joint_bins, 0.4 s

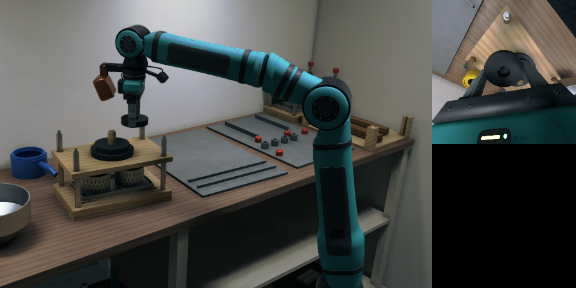R joints -51 6 78 -1 96 -16, 471 506 242, 1 -1 -100, -92 39 -1, 77. Base. Camera -971 903 749, 85 -39 -36, -40 -92 6

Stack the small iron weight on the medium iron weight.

120 140 114 128 130 136 155 128 128 128
